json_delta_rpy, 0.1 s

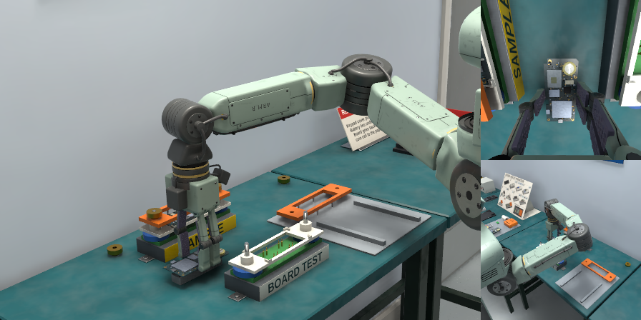R 668 233 40, 0 0 -100, -100 -3 0, 53. Base. Camera -220 976 616, 68 -66 -33, -71 -71 -4

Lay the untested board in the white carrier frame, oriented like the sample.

{"arm": {"position": {"x": -3.5, "y": -3.2, "z": 16.6}, "rotation": {"roll": 0.0, "pitch": 0.1, "yaw": 7.0}, "grip": 0.37}}
